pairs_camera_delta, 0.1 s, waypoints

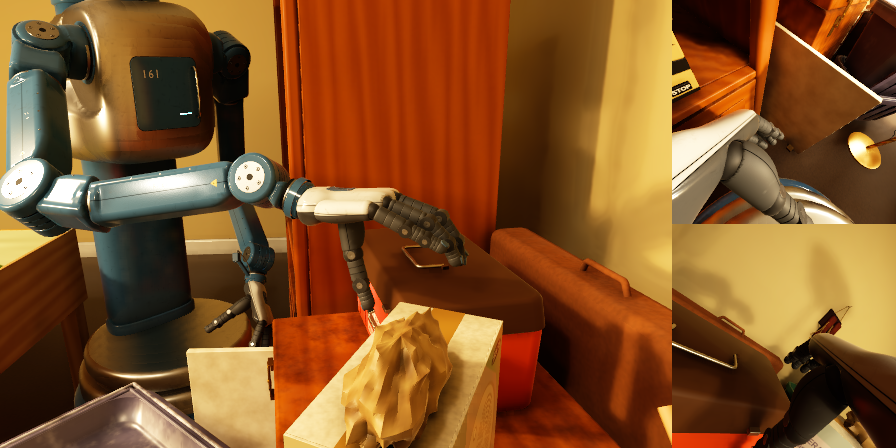R 110 79 746, 51 86 -3, 78 -48 -39, 136, tips 22 -14 175, 30 149 177, 6 149 178, -18 150 173, -40 147 146. L -304 345 1409, -63 76 -18, -75 -53 39, 136, tips 22 15 175, 30 -149 177, 6 -149 178, -18 -150 173, -40 -147 146. Camera 1071, -3 -96 -28

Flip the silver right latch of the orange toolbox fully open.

R: position x=-8 y=+5 z=+0 rotation rx=+0.1 ry=-0.3 rz=-0.1 thumb thumb_x=+0 thumb_y=-3 thumb_z=-1 index index_x=+0 index_y=+0 index_z=+0 middle middle_x=+0 middle_y=+0 middle_z=+0 ring ring_x=+0 ring_y=+0 ring_z=+0 little little_x=+0 little_y=+0 little_z=+0 | L: position x=+0 y=+0 z=+0 rotation rx=+0.3 ry=-0.4 rz=-0.4
